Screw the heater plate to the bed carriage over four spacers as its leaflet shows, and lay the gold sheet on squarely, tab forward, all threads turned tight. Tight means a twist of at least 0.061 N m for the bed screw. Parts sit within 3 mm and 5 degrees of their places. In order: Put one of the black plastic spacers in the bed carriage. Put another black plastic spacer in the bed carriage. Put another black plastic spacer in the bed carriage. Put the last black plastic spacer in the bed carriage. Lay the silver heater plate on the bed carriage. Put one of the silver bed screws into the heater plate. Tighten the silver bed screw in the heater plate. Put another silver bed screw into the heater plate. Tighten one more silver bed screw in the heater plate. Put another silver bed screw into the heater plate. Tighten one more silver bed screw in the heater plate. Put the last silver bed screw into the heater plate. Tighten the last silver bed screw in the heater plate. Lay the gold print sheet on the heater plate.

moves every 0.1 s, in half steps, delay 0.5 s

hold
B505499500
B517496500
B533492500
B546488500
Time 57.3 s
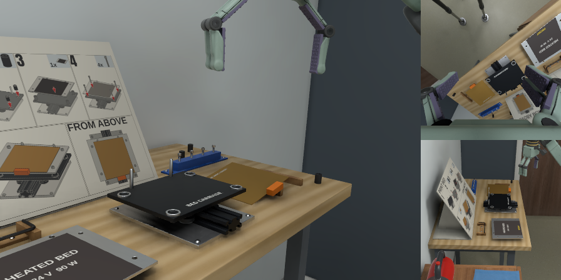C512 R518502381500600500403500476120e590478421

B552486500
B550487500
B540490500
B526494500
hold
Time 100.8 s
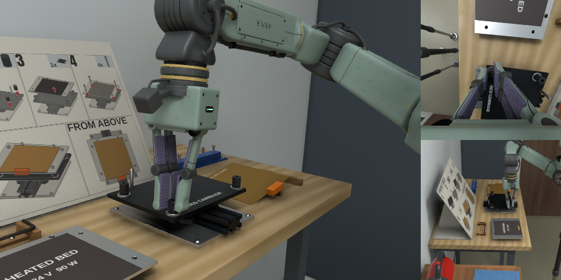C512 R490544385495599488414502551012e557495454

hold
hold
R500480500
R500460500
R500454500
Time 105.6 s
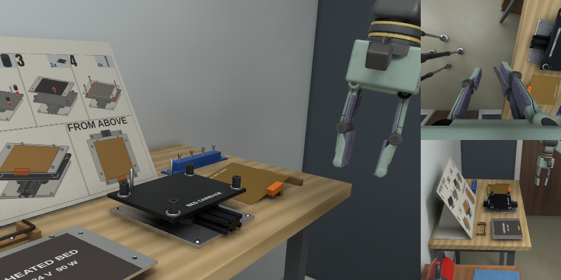C512 R547529383479598502417481553047e612488451

R408510435532504544500e438468390
R410510436532504544500e443474383
R408510435532504544500
R410510436530504543500
R410512434530504543500
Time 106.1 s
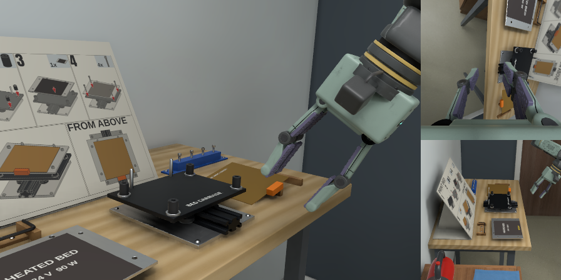C512 R523533366447579529434439545050e589486429

R412512434530504541500
R420520446527502536500
R431528461522500529500
R452538484513500517500
R473540500
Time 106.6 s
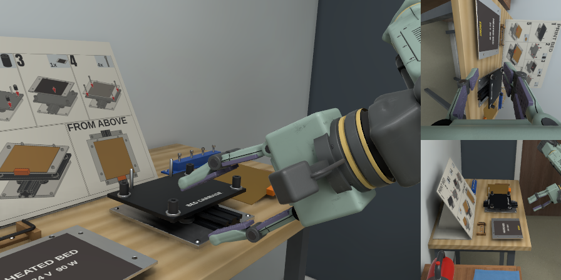C512 R499535349425543550465410526050e574487397

R488528508502498502500
R497512503
hold
hold
hold
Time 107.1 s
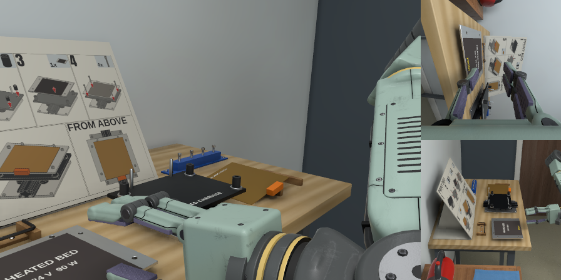C512 R481543340420514558489401509050e568499379

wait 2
R497514503
R494528507
R492532509500500498500
R490526508
R483518513
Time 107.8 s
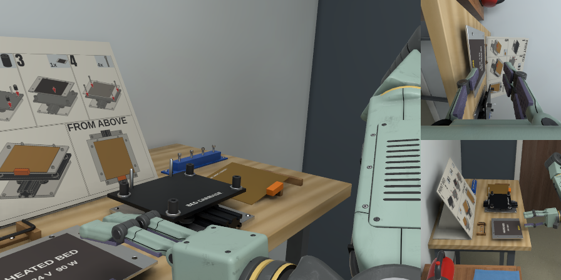C512 R480545340419513558489401508050e567500379

R478508516
R476500517
R478500516
R485500511
hold
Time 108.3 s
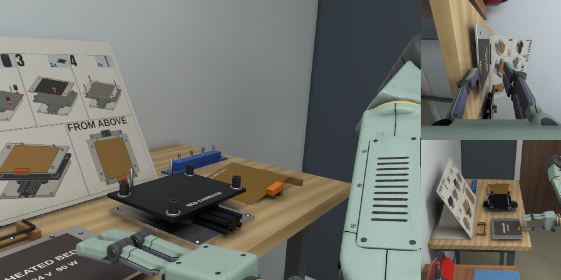C512 R479551342420514558489401508050e566504379

hold
R500500502500500500460
R500500502500500500460
R500498500500500500460
R500498500500500500460
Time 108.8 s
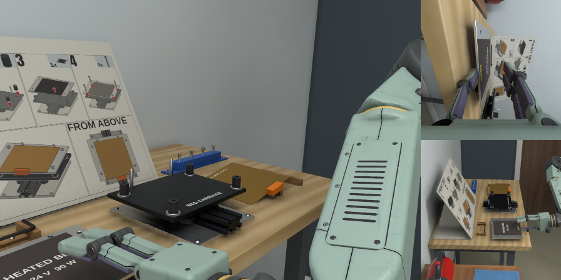C512 R474551345420514558489401508050e566505380

R500498500500500500464
R500500500
hold
hold
hold
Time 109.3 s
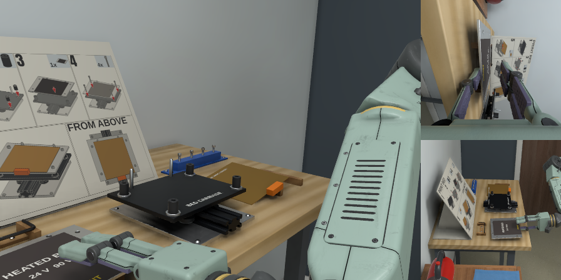C512 R474551346420514558488401508031e566505380

hold
hold
hold
hold
hold
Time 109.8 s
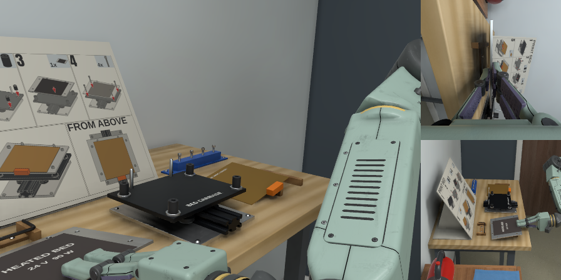C512 R474552346420515558488401509004e566505380

hold
R500498498
hold
R500498500
hold
R500494500502500502500
R500476500506502510500
R502454502511504515500
R508440510514506519500
R517438524514504519500
R534460550510502512500
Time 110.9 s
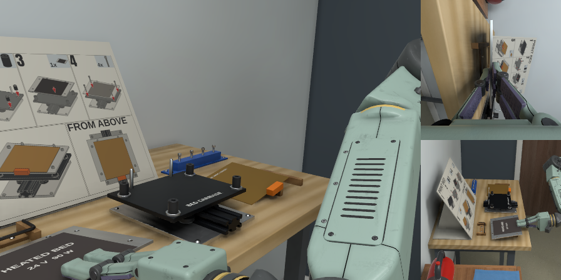C512 R473551346420515558488401509004e566505380

R548480574505502507500
R555496586
R553500585
R555500586
R555500586e530464562
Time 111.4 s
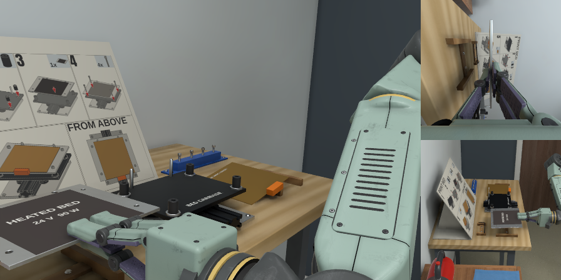C512 R476539349420499561501400499004e568498383

R557500588
R557500588502502500500
R555502586
R551502578
R539506557
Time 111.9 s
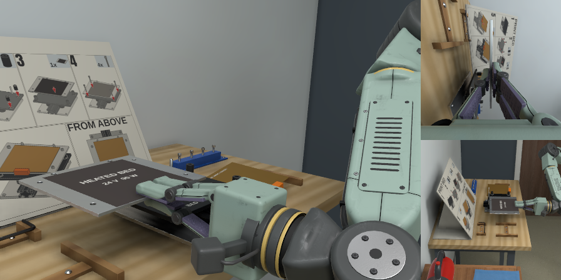C512 R490538371420497561503400499004e574488402

R523510534
R509508516
R503504507
hold
hold
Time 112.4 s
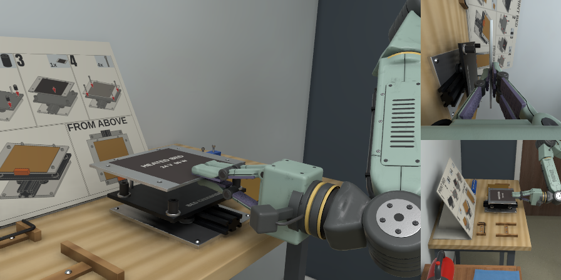C512 R504538392421497561503400498004e584481417

hold
R500506498502502502500
R499514496
R499514496
R498508498
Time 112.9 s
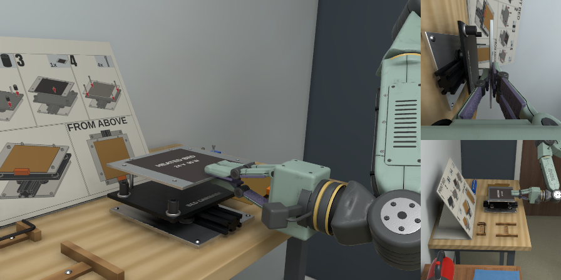C512 R506540395421497561502400498004e585481419

R500508500
R500510500
R500510502
R500510500
R500508500
R500506500
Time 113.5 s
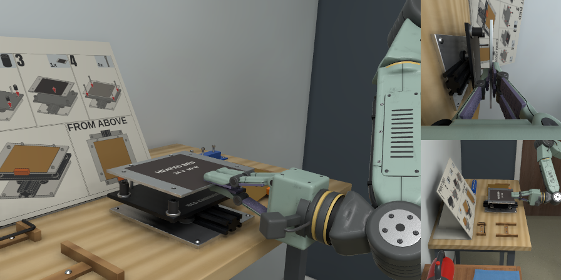C512 R506543395422496562503400498004e583484418

hold
hold
R500502500498500500510
R500502500498500500507
hold
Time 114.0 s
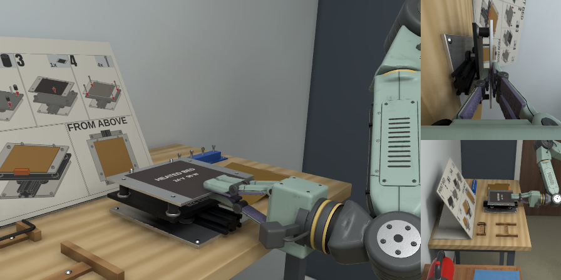C512 R506546395422496562503400498004e581486418

hold
hold
hold
hold
hold
